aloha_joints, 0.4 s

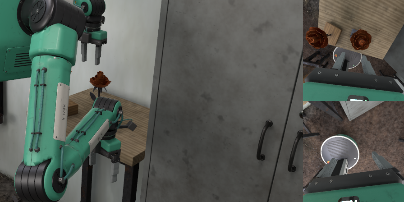R joints -26 29 -18 135 17 -100 33, 249 -246 53, 0 0 -100, 0 -100 0, 110. L joints 88 44 -99 126 -98 82 -74, 444 155 274, 1 0 -100, 40 -92 0, 50. Torso joints 786. Camera -494 -1278 819, 62 69 -38, 77 -63 10
[1.542, 0.775, -1.729, 2.199, -1.704, 1.436, -1.297, 0.45, -0.450, 0.511, -0.311, 2.352, 0.293, -1.737, 0.571, 1.00, 0.786]

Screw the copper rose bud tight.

[1.580, 0.838, -1.710, 2.373, -1.670, 1.475, -1.193, 0.45, -0.448, 0.511, -0.311, 2.350, 0.294, -1.738, 0.571, 1.00, 0.786]
